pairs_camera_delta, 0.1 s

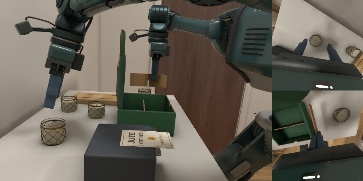R 64 -48 712, -6 97 25, 1 -25 97, 2. L -192 15 459, -30 94 17, -24 -25 94, 68. Base. Camera 243, 5 -97 -24

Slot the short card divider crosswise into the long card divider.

R: position x=-4 y=+12 z=-48 rotation rx=+0.0 ry=+0.5 rz=+0.1 grip=+2 | base forward=+0 left=+0 turn_left=+0.0
